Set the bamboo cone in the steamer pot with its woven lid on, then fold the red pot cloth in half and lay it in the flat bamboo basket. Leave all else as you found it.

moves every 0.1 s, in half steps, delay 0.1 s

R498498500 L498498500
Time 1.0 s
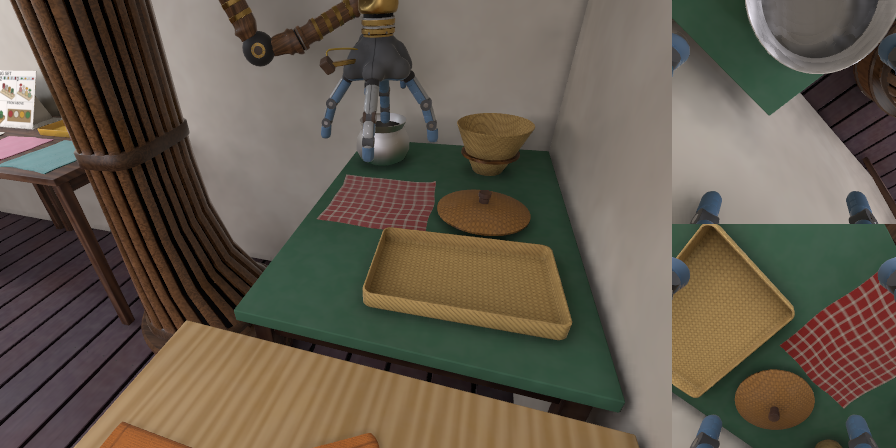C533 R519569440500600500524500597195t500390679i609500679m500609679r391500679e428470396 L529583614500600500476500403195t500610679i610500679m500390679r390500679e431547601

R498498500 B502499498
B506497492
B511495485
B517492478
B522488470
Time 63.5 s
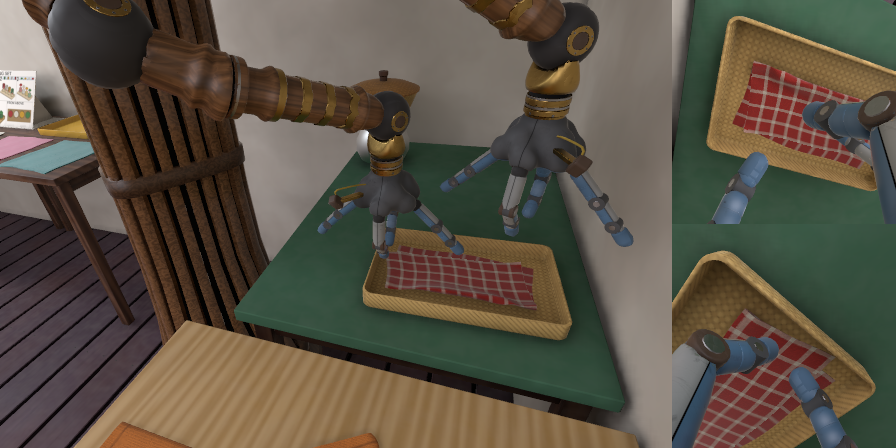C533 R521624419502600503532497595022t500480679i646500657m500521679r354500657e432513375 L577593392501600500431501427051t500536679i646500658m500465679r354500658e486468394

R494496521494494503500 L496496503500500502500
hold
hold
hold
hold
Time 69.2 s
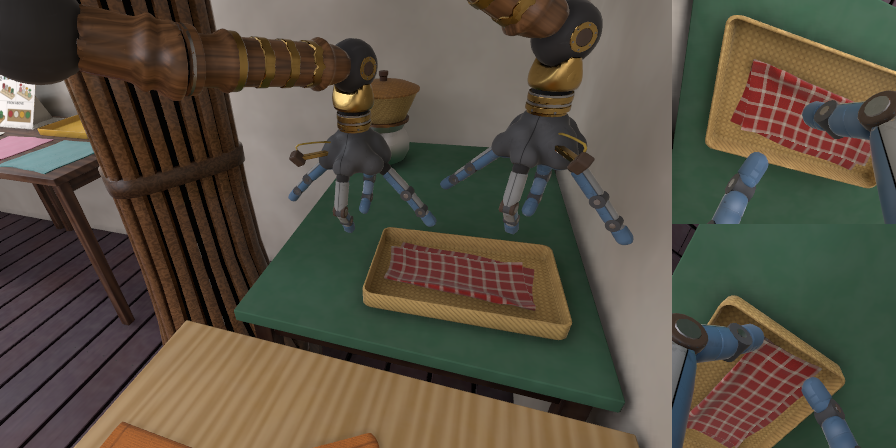C533 R506603415500600500542500591056t500463679i646500657m500538679r354500657e422508358 L576593392500600500432500427051t500536679i646500658m500465679r354500658e486468394

hold
hold
hold
hold
hold
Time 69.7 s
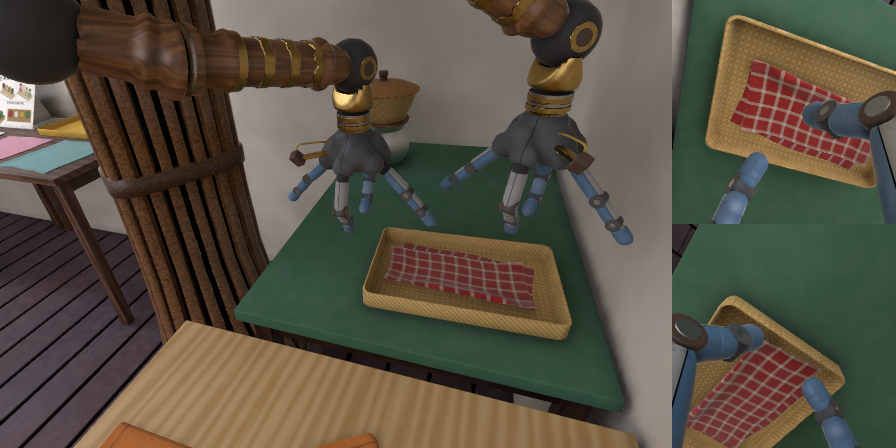C533 R506603415500600500542500591056t500463679i646500657m500538679r354500657e422508358 L576593392500600500432500427051t500536679i646500658m500465679r354500658e486468394

done
